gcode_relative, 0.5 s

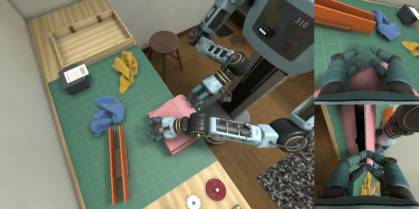R 446 7 137, 81 0 -58, 58 0 81, 0, tips 18 -5 131, 19 5 130, -19 4 130, -19 -5 131. L 647 8 76, 65 -47 -60, -35 -88 31, 14, tips 18 15 131, 19 -15 131, -19 -16 131, -19 14 131. Base. Camera 690 191 731, -17 -38 -91, -87 49 -4

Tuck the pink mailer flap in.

T1 G91 G1 X29.3 Y0.5 Z-29.4 A-0.1 B-2.5 C0.0 S0.0
T2 G91 G1 X0.1 Y0.7 Z0.9 A0.2 B-2.2 C0.0 S14.3
T2 M100 (middle) 0.0 1.0 0.2
T2 M100 (ring) 0.0 1.1 0.2
